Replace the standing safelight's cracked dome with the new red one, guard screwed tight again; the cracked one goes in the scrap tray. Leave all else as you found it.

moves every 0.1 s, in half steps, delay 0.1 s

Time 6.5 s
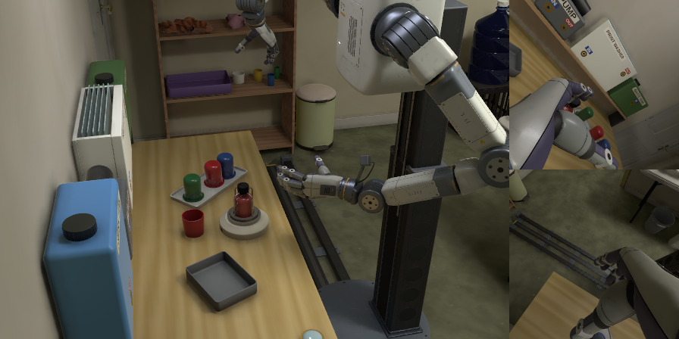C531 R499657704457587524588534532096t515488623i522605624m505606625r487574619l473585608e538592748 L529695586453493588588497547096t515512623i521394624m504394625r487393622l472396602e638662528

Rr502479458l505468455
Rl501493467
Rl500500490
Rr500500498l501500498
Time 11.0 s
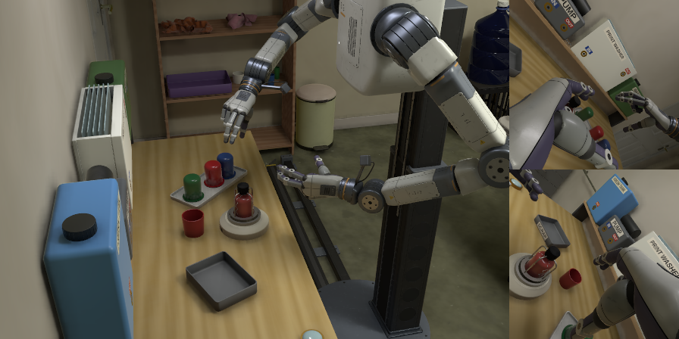C531 R485694625474593475471468410096t515488623i523606624m506606625r490540566l479539560e534642735 L529695586453493588588497547096t515512623i523394624m506394625r490460566l478461560e639662528

R502500500
R500500500
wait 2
R501502488501504496500t500511501i500485501m500488500 L497500495496502501500t500489501i500515501m500512500
R503504472503510495500 L494502490489504504500
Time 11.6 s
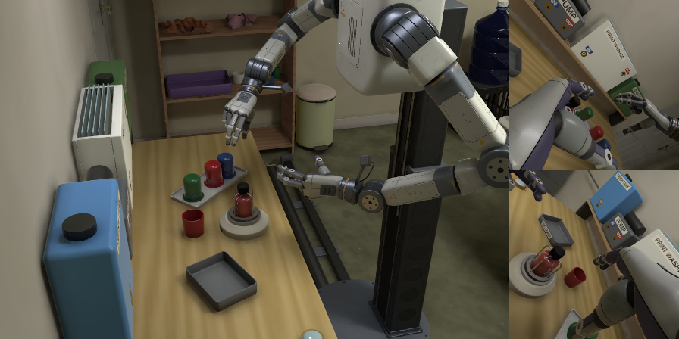C531 R486695625476594476471469410096t515488623i523606624m506606625r490540566l479539560e534643734 L529695586453493588588497547096t515512623i523394624m506394625r490460566l478461560e639662528

R505508454507518489500t500514501i501487500m500488500 L489504485478508507500t500486501i501513500m500512500
R504512439510526486500t500512500i501489500m500488500 L484506480471512508500t500488500i501511500m500512500
R504514431510530484500t500512500i500488500m500488500 L481506475467514509500t500488500i500512500m500512500
R505512427510532484500t500512500i500489500m500488500 L482508473465514510500t500488500i500512500m500512500
